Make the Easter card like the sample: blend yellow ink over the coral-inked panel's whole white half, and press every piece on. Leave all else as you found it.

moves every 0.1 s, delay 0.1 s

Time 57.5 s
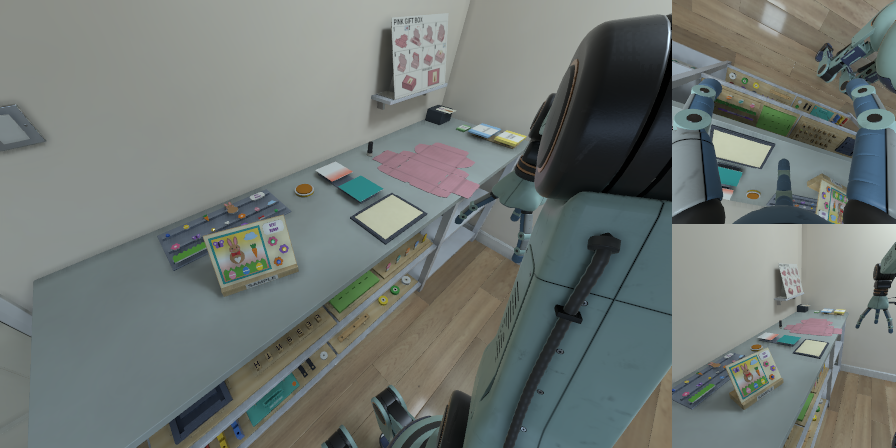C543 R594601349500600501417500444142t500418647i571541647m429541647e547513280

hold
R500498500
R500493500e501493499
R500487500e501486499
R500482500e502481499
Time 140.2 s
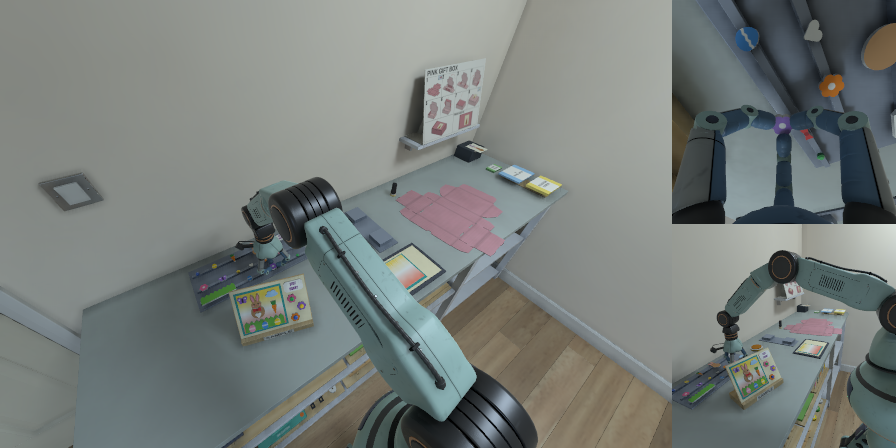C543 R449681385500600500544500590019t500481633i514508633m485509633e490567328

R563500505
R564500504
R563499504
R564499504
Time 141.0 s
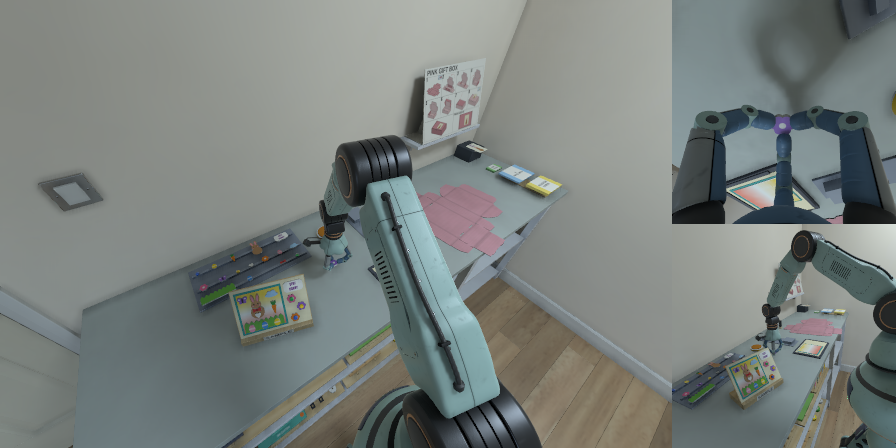C543 R505681389499600500544500590019t500481632i514508633m485509633e519552334

R563500504
R563500504
R563500504
R562500505
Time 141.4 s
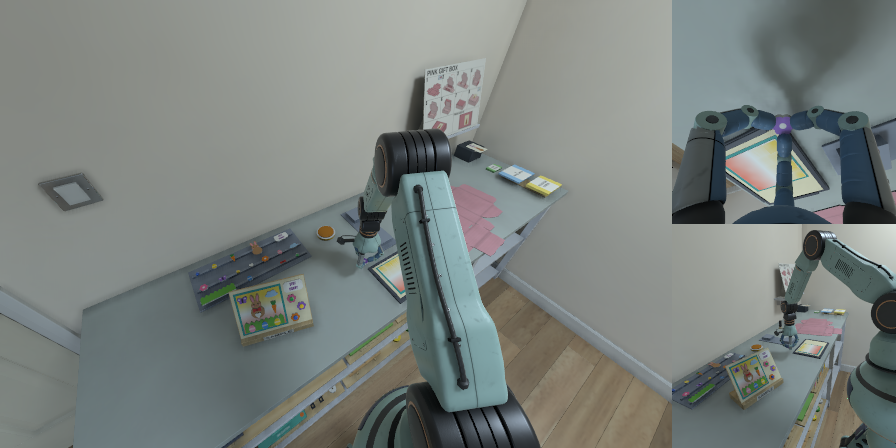C543 R533681390499600500544501590019t500481632i514508633m485509633e534551336

R563500505
R563500504
R563500504
R562500504i496498497
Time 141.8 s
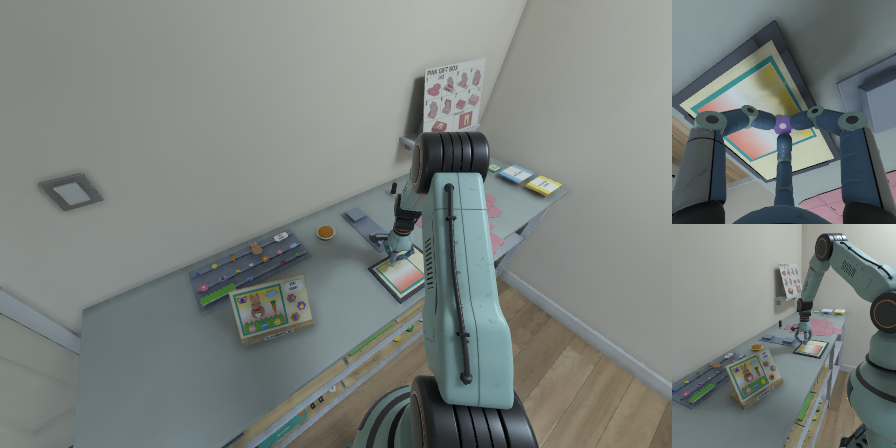C543 R561681392499600500544501590019t500481632i514508633m485509633e550553337

R562500504
R551503503
R535507503i496498498
R519508501
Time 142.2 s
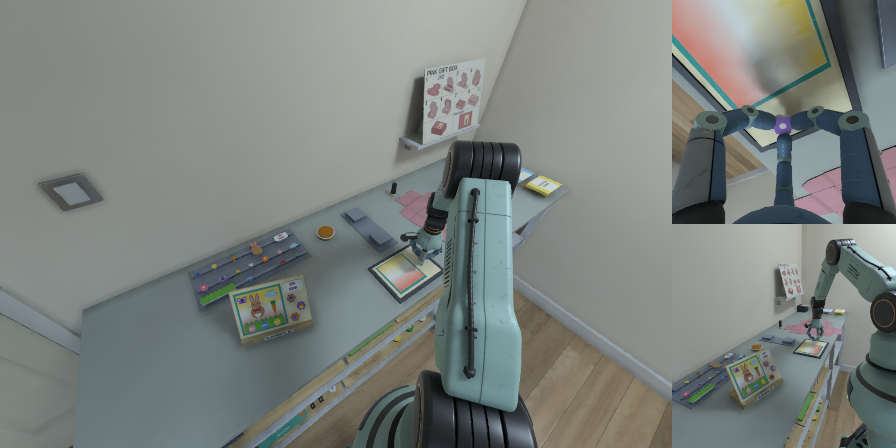C543 R584683394499600500544501590019t500481632i514508633m485509633e562557337

R507504501
hold
R500500500
hold
hold
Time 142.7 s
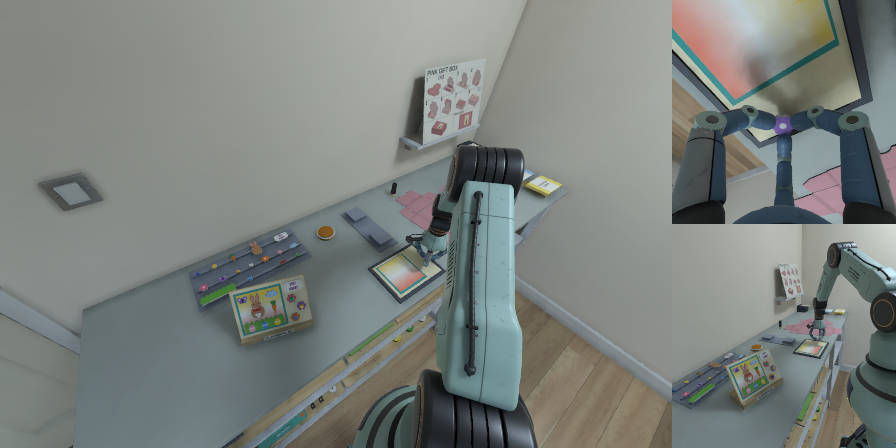C543 R586684394500600500544500590019t500481632i514508633m485509633e564559338

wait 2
R500506500500501500500
R500512500500502500500
R500512501
R500509501
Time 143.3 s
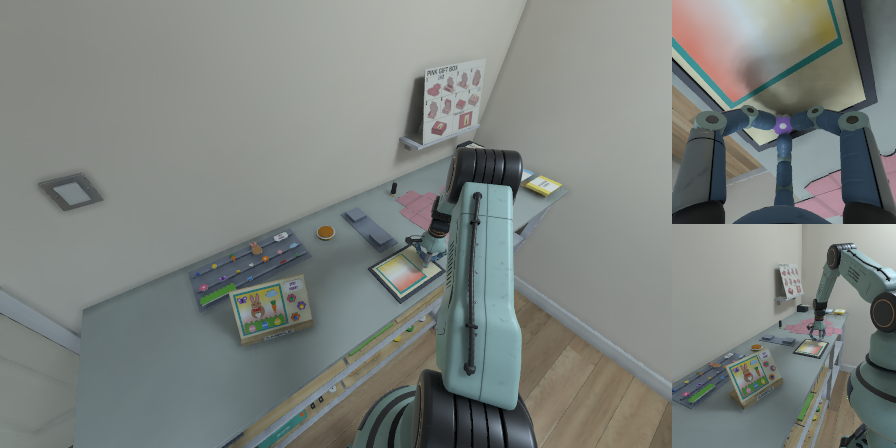C543 R586687394500600500546500589019t500481632i514508633m485509633e564561339

R499505500
hold
Rm504498498
Ri495498497
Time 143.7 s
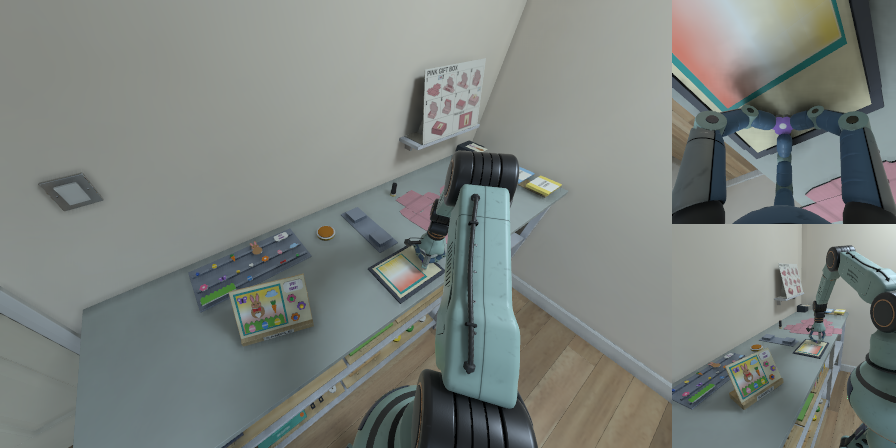C543 R585688394500600500546500589019t500481632i514508633m485509633e564562339

Ri496498498
Rt500501499i499499499m501499499
Rt500499500i501501500m499501500
Rt500496500i503502500m497502500
Ri504502500m496502500
hold
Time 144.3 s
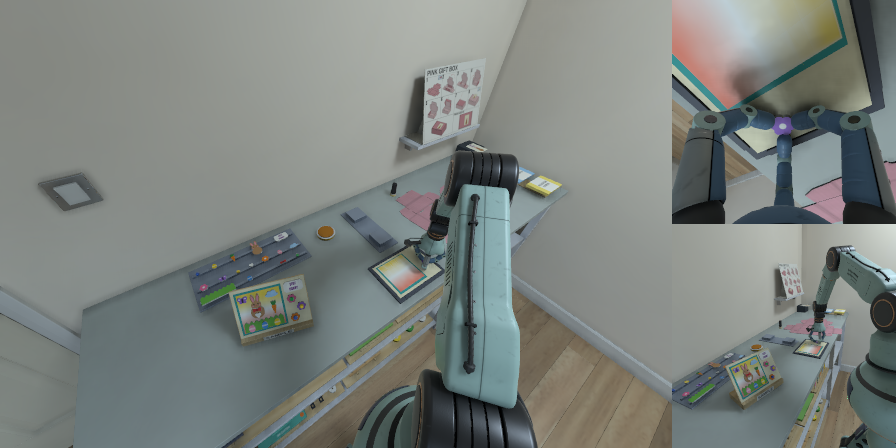C543 R585689394500600500546500589025t500478632i517509633m483510633e564562339

Ri503502500m498501500
hold
R501499500i501501500
R501496500
R500493500
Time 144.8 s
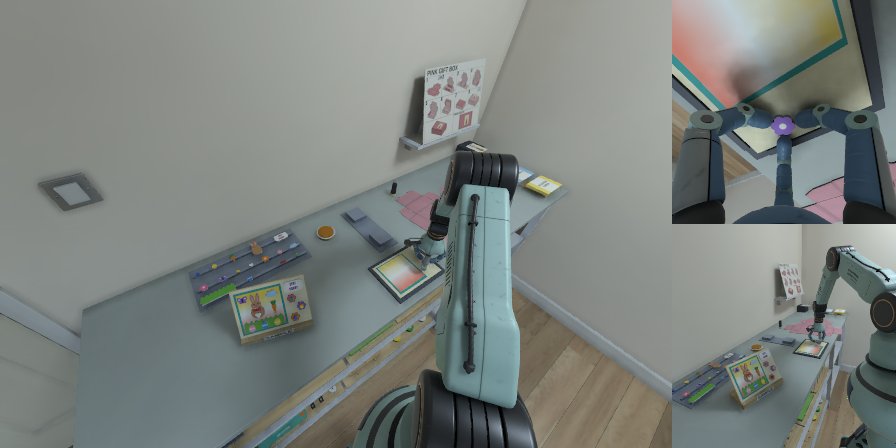C543 R586688394500600500546500589029t500477632i519511633m481511633e564562339

hold
R500498500
hold
hold
Rt500505500i495497500m504497500
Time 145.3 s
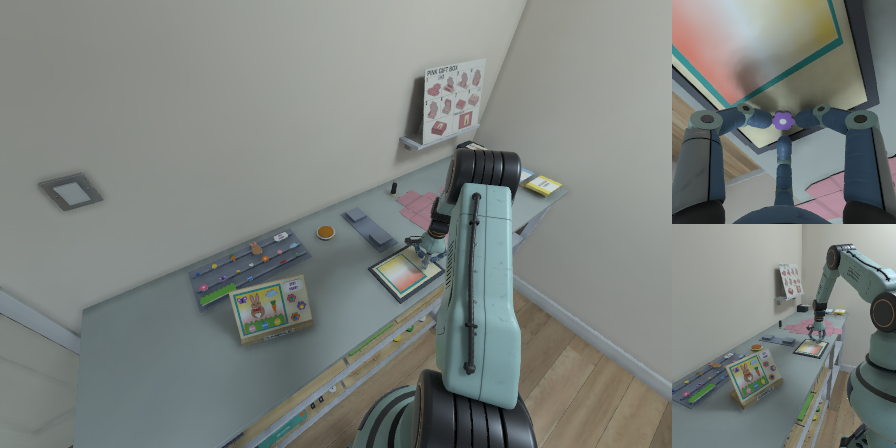C543 R586687394500600500546500589029t500477632i519511633m481511633e564561339

hold
Rt500505500m504497500
Rt500504501i495497500m504497500
Rt500503500i495497500m505498500
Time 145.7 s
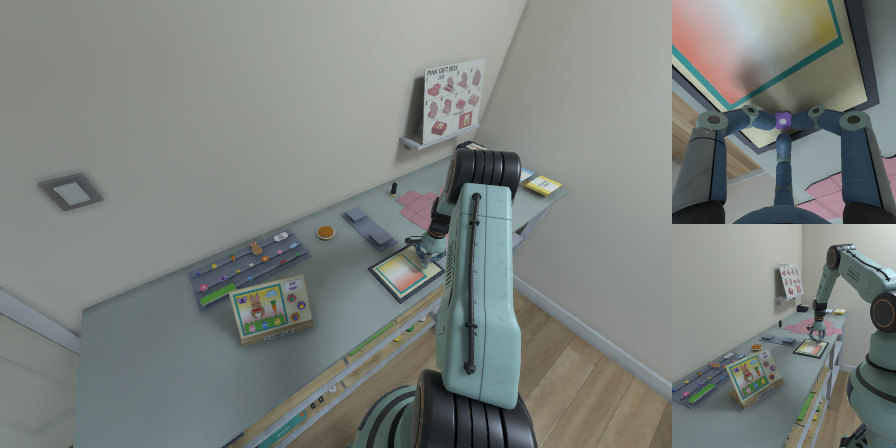C543 R586687394500600500546500589018t500483632i514508633m485508633e564561339

Rt500503500i495497500m505498500
Rt500504500i495497500m505498500
Rt500504500i495497500m504497500
Rt500504500i495497500m504497500
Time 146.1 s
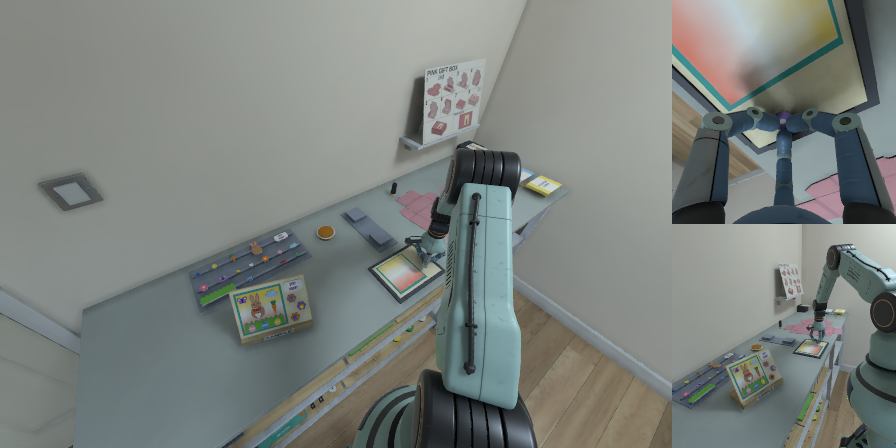C543 R586687394500600500546500589006t500487633i508505633m491506633e564561339

Rt500505500i495497500m505497500
Rt500505500m505497500
Rt500505500i497499499
R500501500t500501499i497499498m503499498
